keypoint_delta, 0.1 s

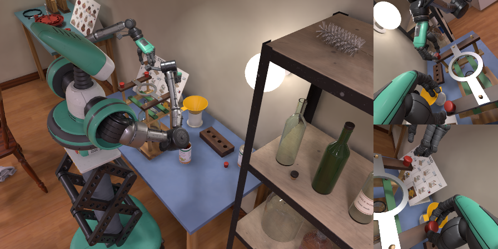R -76 947 1357, 1 100 1, 12 -1 99, 16, tips 15 31 124, 24 61 125, 6 63 125, -10 43 56, -22 42 51. L -213 899 1513, -1 100 0, -80 -1 61, 36, tips 15 -21 124, 24 -72 125, 7 -73 125, -10 -40 66, -21 -40 59. Base. Camera 2045, 0 66 75, 100 -1 0

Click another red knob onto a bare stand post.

R500502500502499515498500485t503527489i497486495m500488495r500500500l500500500 L500500500504500498497500503t500501500i500501500m500500500r500500500l500500500 B500500500
